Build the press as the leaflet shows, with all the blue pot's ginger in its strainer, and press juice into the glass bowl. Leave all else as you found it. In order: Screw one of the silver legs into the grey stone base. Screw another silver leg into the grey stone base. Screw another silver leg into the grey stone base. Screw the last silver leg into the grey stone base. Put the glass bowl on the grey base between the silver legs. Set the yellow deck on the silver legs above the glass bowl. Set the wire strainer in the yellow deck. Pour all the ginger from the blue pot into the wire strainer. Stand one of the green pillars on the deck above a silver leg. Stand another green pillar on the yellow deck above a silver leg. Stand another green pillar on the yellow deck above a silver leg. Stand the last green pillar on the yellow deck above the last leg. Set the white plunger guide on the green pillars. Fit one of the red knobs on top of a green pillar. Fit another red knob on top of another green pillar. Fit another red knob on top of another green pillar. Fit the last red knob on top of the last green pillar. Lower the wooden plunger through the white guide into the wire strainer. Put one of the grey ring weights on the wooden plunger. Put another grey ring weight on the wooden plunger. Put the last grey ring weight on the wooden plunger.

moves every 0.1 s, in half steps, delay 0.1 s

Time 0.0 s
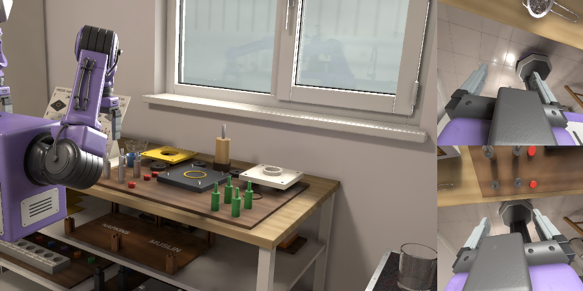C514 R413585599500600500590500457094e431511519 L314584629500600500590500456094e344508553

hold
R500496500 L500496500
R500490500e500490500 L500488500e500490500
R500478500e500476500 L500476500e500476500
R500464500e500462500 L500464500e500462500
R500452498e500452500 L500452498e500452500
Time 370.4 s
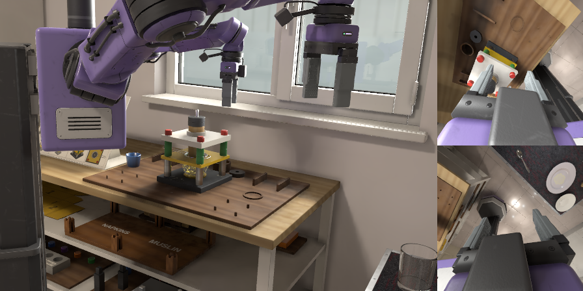C514 R551528446500600500531500405094e485490398 L514553596500600501475501403070e442513636

hold
L498500500
R500500498
hold
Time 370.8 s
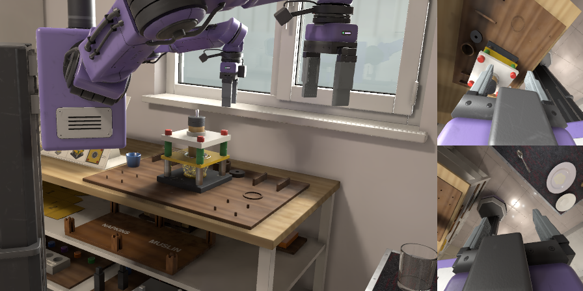C514 R552527447500600500531500405094e485489398 L514554597500600501476501403070e441513636

hold
hold
hold
hold
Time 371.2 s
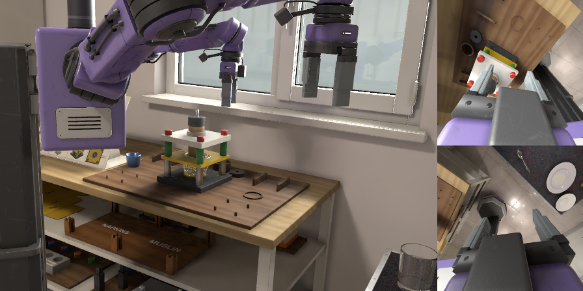C514 R552527447500600500531500405094e485490398 L514554597500600501476501403070e441513636

hold
L502508510500484502500
L506518526498466502500
L512532546498442504500
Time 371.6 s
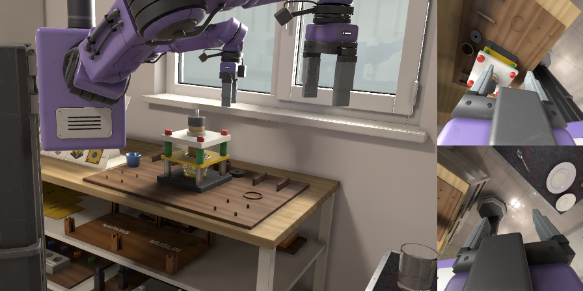C514 R552527447500600500531500405094e485489398 L514554597500600501480500402070e441513636

L516544560496422506503e494510504
L517552572496404508500e494512504
L519558578494394508500e496518504
L519560582496390508500
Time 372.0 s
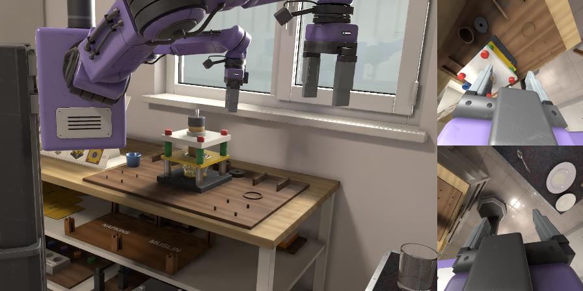C514 R552527447500600500531500405094e485489398 L517561607496600497525498403073e440515637

L521562582496390508500
L521562582496390508500
L521562582496388508500e508514498
L523562580494388508500e506522498
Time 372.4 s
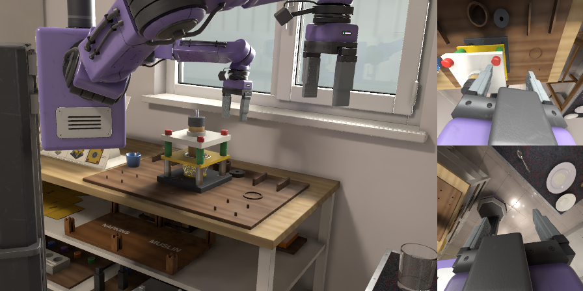C514 R552527447500600500531500405094e485490398 L520572621495599491578498438073e440516637

L523568578494392506500
L520584566494410502500
L516604552496432500500
L510622536496452500500
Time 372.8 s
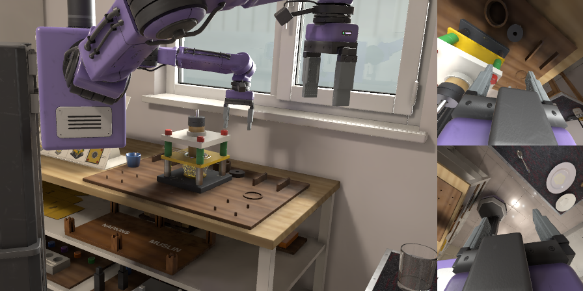C514 R552527447500600500531500405094e485489398 L524584633498599485600501491073e442521636

L510630526498464498500e516556490
L508632522498470498500
L506628518500474498500
L504606514500480498500
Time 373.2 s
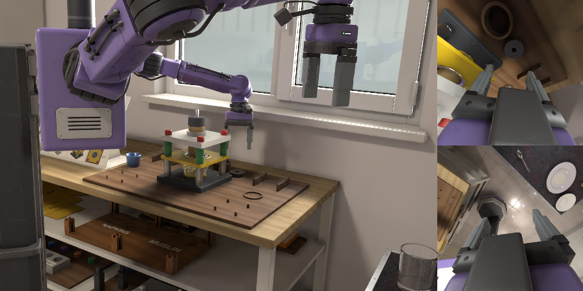C514 R552528447500600500531500405094e485490398 L525602638501599483599501512073e444527635

L504582510500486498500
L502548506500492498500
L502524502
hold
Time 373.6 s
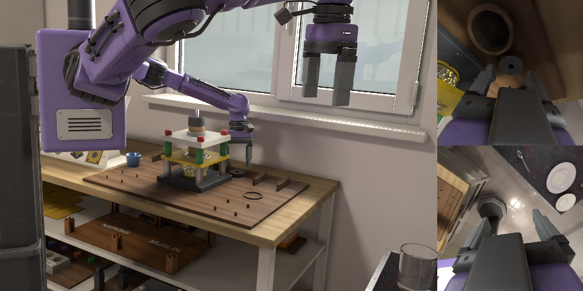C514 R552527447500600500531500405094e485490399 L526618640504598483597500523073e448534632

hold
hold
hold
hold
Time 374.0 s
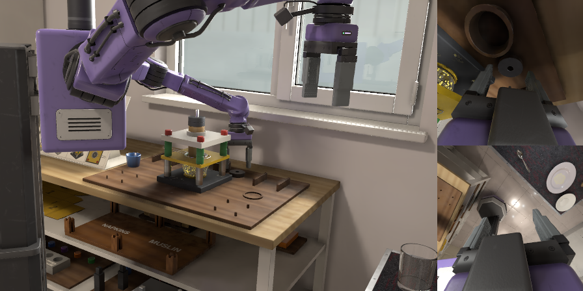C514 R552527447500600500531500405094e485490399 L526619640504598483597500523073e448534632

hold
hold
hold
hold
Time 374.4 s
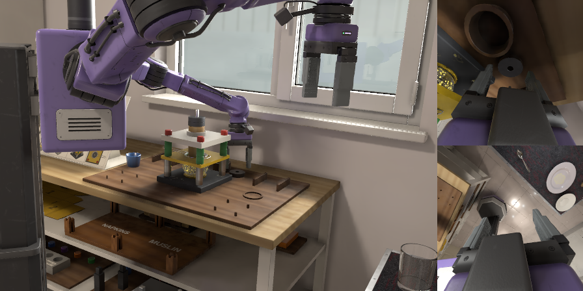C514 R552527447500600500531500405094e485490399 L526619640504598483597500523073e448534632

L500512500
L500524500
L500534500
L500534500
